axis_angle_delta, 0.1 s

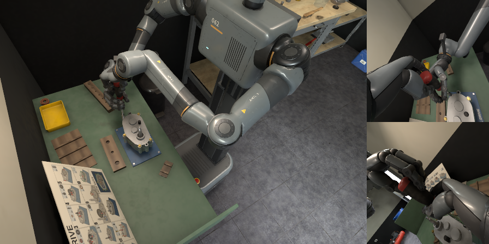R 464 -175 1085, -19 98 0, 98 19 0, 6, tips 17 35 124, 24 58 124, 6 57 124, -14 58 121. L 470 -200 1141, 0 1 -100, -34 94 1, 15, tips 17 -33 122, 25 -68 124, 6 -62 123, -13 -41 61. Base. Camera 698 392 1807, -42 -39 -82, -77 62 10

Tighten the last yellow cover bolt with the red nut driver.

right position: 0.1 -0.2 0.0; rotation: 0.92 0.37 0.13 0.1; gripper: 0.5; thumb: 0.0 0.1 0.0; index: 0.0 0.0 0.0; middle: 0.0 0.0 0.0; ring: 0.0 0.0 0.0
left position: 0.0 0.0 0.0; rotation: -0.02 0.01 -1.00 25.9; gripper: 0.1; thumb: 0.0 -0.4 -0.1; index: 0.0 0.5 -0.1; middle: 0.0 0.0 0.1; ring: 0.0 0.0 -0.2
base: 0.0 0.0 0.0
